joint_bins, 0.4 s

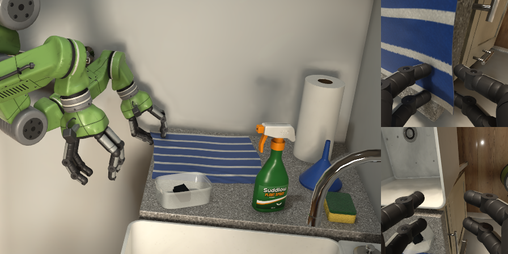R joints -45 5 82 29 138 122 -37, 471 195 155, 22 22 -95, -73 -60 -31, 45, tips 18 -31 147, 18 30 147, -18 30 147, -18 -31 147. L joints 93 -16 30 102 163 111 110, 138 629 3, 30 43 -85, -49 -69 -53, 25, tips 18 18 147, 18 -23 147, -18 -24 147, -18 12 147. Torso joints 711. Camera 1411 -478 772, -65 64 -40, 67 74 9

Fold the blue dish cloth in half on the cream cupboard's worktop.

128 128 128 128 128 128 128 92 128 128 128 128 128 128 128 128 128 128 128 128 130 127 131 130 126 134 125 21 128 123 128 128 133 128 128 133 128 128 123 128 128
